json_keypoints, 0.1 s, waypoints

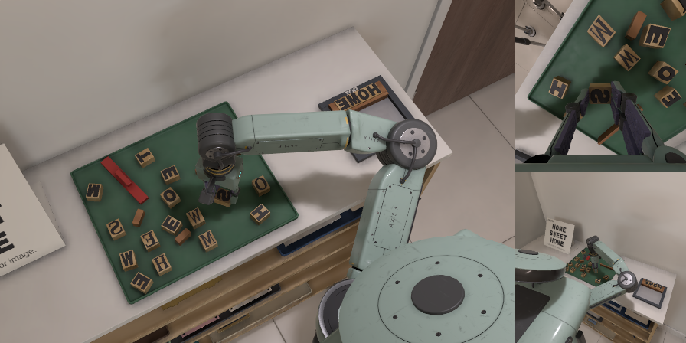R 620 7 71, 0 0 -100, 85 53 0, 35. Base. Camera 147 267 1226, 36 -27 -89, -61 -79 -1
{"arm": {"points": [620.0, 7.0, 191.1, 596.5, -7.1, 71.1, 643.0, 22.0, 71.1]}, "base": [0.0, 0.0, 0.000]}

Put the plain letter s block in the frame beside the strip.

{"arm": {"points": [615.8, -39.0, 198.0, 606.7, -43.3, 78.0, 624.4, -34.0, 78.0]}, "base": [-0.5, -0.5, 0.000]}
